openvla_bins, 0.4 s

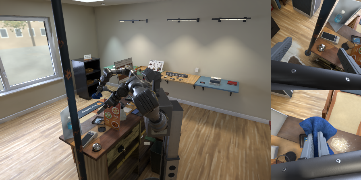R -425 47 1728, -50 79 36, 7 -38 92, 10. L -218 120 1052, -70 58 42, 23 -37 90, 110. Base. Camera 1001, 0 -92 -38

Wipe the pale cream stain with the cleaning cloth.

149 171 182 129 127 126 14 128 128 128 128 128 128 255 128 128 128
